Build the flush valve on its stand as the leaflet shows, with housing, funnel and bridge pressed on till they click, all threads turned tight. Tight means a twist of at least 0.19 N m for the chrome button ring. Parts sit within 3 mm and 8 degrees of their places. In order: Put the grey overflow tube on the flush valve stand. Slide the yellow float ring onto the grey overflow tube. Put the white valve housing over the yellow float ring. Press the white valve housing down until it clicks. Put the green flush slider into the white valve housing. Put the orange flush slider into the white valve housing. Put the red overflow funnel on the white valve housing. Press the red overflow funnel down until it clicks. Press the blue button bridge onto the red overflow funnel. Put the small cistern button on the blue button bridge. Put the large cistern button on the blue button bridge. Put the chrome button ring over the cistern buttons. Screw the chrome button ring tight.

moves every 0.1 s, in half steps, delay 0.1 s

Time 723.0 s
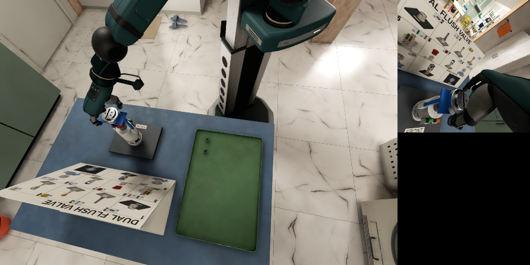C566 R418625325473595517443499418042t515507625i515585626m507543573e513537385

R514504497529442554500t500504500i500497500
R510504500521456551500t500503500i500497500
R506504502515470539500t500503500
R502502501503494507500t500503500i500496500
R496498499491520474500t500503500i500496500
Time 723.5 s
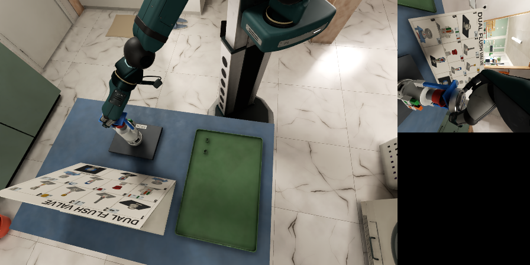C566 R419625325437576517474500403036t515511625i515581626m507543574e517533386

R490496500483538454500t500499500i500495500
R487496501476552447500t501500500i500498500
R488496504467566446500t501504499i501496499m500500498
R489496505460576449500m500500497
R491496506452582457500t501506500m500500497
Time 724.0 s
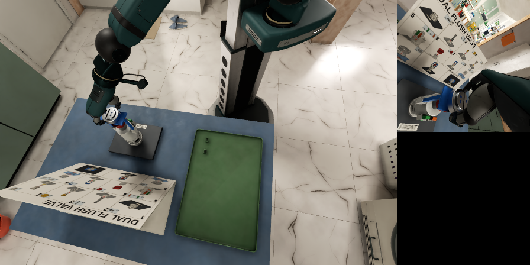C566 R418625325488599512429500430034t514512624i515578625m507543572e512539385

R493498510446586466500t502505500i500496500m500500497
R497498512440586474500
R500500514438580482500m500500498
R503504514436570490500
R504504512438558499500
